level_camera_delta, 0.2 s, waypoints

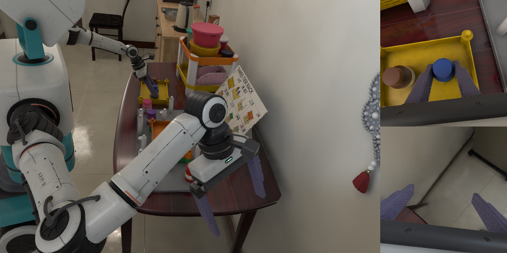R 168 517 429, 41 91 -10, -75 27 -60, 128. L -96 812 1432, 50 86 5, 10 0 -100, 44. Base. Camera 1626, 7 58 81, 99 -12 0

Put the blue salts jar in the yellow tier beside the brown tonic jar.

R500500500 L500501499500500500516 B500500500
